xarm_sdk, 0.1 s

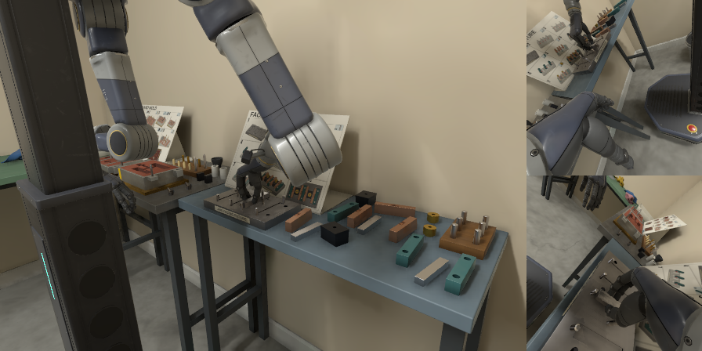R 337 -1 867, 8 5 -100, -4 100 5, 12, tips 16 33 124, 24 61 125, 6 60 125, -10 43 56, -22 42 51. L 53 321 837, 0 0 -100, -70 71 0, 96, tips 15 12 123, 21 -106 124, 4 -106 125, -13 -107 122, -28 -104 102. Base. Camera -251 -640 1203, 68 67 -30, 69 -72 -4
right.set_servo_cartesian([336.7, -0.9, 866.6, 177.4, 4.6, -177.9])
right.set_gripper_position(111)
right.move_thumb(15.6, 33.0, 123.7)
right.move_index(23.7, 60.6, 124.7)
right.move_middle(6.3, 60.3, 125.2)
right.move_ring(-10.1, 43.1, 55.8)
right.move_little(-21.8, 41.7, 51.2)
left.set_servo_cartesian([52.7, 321.2, 837.2, -179.9, 0.1, -135.6])
left.set_gripper_position(850)
left.move_thumb(15.1, 12.0, 123.1)
left.move_index(21.1, -105.7, 124.2)
left.move_middle(4.0, -106.2, 125.3)
left.move_ring(-12.5, -106.9, 121.5)
left.move_little(-28.1, -104.4, 102.2)
base.move(0.0, 0.0, 0.0)

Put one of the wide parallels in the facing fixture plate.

right.set_servo_cartesian([338.1, -1.0, 862.4, 177.0, 5.9, -177.0])
right.set_gripper_position(0)
right.move_thumb(17.0, 53.9, 115.7)
right.move_index(22.1, 50.4, 121.2)
right.move_middle(5.6, 48.8, 119.9)
right.move_ring(-10.2, 43.4, 55.5)
right.move_little(-21.1, 40.8, 52.0)
